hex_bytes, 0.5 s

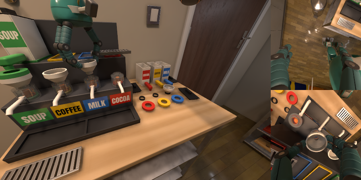R -152 68 288, -1 100 0, -49 0 -87, 49, tips 0 -33 145, 12 33 146, -12 34 146. L -364 -76 -173, 0 100 0, 79 0 61, 126, tips 0 75 145, 12 -74 147, -12 -74 147. Base. Head -38 31. Camera 285, 0 52 85, 100 0 0

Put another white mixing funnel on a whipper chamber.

7F67ED8A57E980B801B96800800800800800800800800800800800800800800800000800800800800800800800800800800800800800800
